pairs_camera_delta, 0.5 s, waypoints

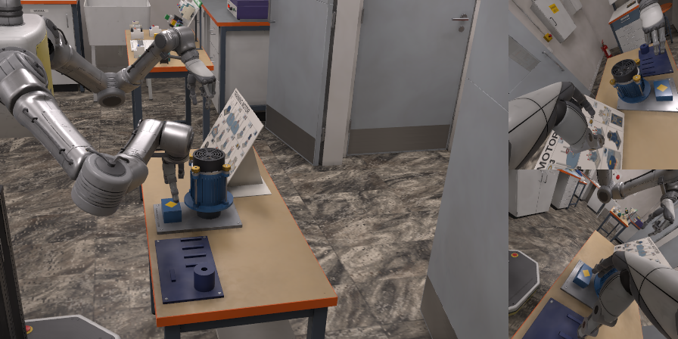R -239 55 1675, -2 90 45, -21 -44 87, 101, tips 9 -8 133, 26 109 135, 7 110 135, -11 43 71. L -185 -229 2002, -3 91 42, -78 -29 56, 26, tips 14 -22 134, 16 -80 135, 7 -47 80, -11 -43 71. Base. Camera 963, 4 -90 -43

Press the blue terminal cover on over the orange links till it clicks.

R: position x=+2 y=-1 z=-7 rotation rx=-0.3 ry=-0.1 rz=+0.2 grip=+1 thumb thumb_x=+0 thumb_y=-1 thumb_z=+0 middle middle_x=+0 middle_y=+0 middle_z=+0 ring ring_x=+0 ring_y=+0 ring_z=+0 | L: position x=+0 y=+0 z=+0 rotation rx=+0.0 ry=+0.0 rz=+0.1 grip=-1 thumb thumb_x=+0 thumb_y=+0 thumb_z=+0 index index_x=+0 index_y=+1 index_z=+0 middle middle_x=+0 middle_y=+0 middle_z=-1 ring ring_x=+0 ring_y=+0 ring_z=+0 | base forward=+0 left=+0 turn_left=+0.0
